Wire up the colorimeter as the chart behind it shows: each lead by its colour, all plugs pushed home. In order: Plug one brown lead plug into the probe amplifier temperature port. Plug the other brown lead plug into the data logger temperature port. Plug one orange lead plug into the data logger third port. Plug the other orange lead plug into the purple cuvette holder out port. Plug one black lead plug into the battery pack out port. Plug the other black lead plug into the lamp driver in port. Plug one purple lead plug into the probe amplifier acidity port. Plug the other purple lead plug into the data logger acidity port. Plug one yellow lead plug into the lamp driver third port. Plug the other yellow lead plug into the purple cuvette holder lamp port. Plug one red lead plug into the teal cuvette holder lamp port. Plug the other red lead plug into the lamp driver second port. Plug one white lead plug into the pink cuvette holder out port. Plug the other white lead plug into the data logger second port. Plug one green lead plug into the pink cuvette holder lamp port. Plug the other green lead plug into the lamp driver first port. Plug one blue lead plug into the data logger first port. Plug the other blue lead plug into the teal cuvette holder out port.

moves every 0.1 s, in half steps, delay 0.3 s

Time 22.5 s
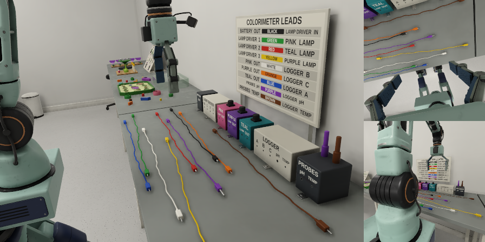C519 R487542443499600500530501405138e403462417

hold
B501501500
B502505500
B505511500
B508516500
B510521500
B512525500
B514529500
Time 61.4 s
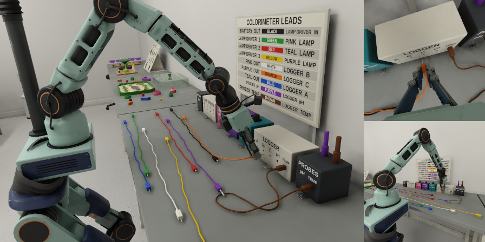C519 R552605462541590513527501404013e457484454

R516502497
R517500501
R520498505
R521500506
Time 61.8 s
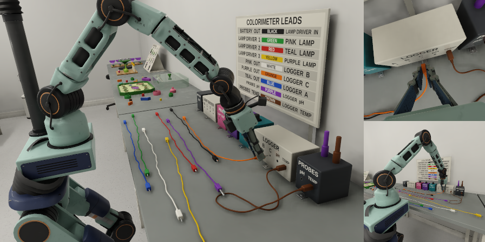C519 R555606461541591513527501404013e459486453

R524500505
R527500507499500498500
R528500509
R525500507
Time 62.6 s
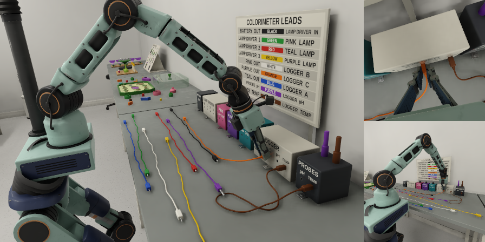C519 R560606462539591512527501404013e463490455

R502500499
R500500500
R500498500499500498517
hold
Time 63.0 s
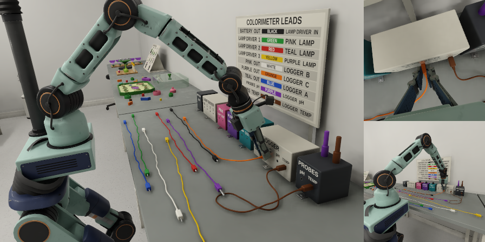C519 R560606462539591512527501404013e463489455

hold
hold
hold
hold
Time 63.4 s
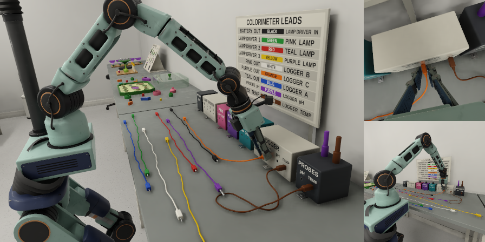C519 R560606462540591512527501404020e462489455

R496492499
R489482499
R481464499
R473454502500496500500
R466454520500492500500
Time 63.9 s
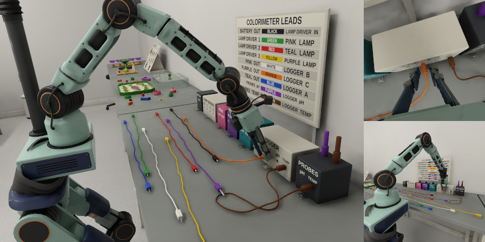C519 R560606461541591512527501404030e461488455

R461464543501486502500
R458478569501480502500
R458494585500476500500
R456502598500472500500
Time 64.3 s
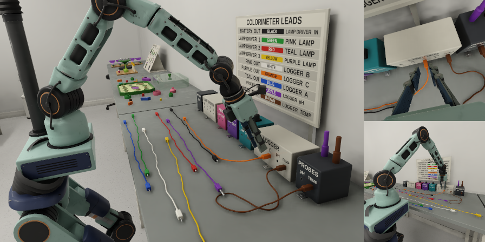C519 R554597463541590513530500405030e454482455

R457504600501470502500
R455504603502470501500
R457504600500470500500
R457504600500470500500
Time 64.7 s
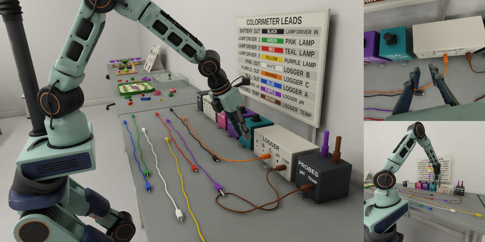C519 R544594480538590520546500411030e449477459

R457504600501472502500
R457504600501472502500
R457504600501470502500
R455504601502470499500
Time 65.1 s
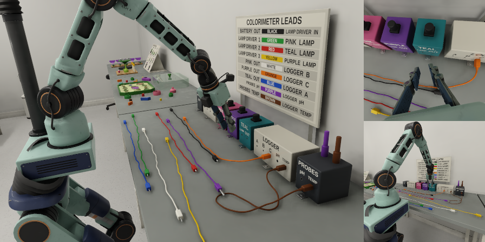C519 R534595503532590528565500424030e447475463

R457504600502472499500
R455504601500470500500
R457504600501470502500
R457502600502472501500
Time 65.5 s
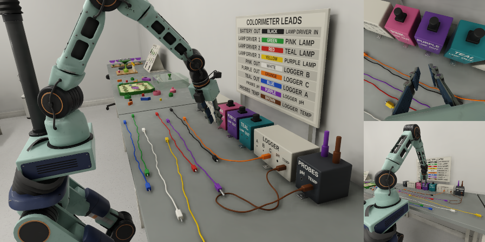C519 R526596522526591533579501438030e448475468

R456504598502472499500
R457504600500470500500
R456504598500472500500
R457502600500472500500
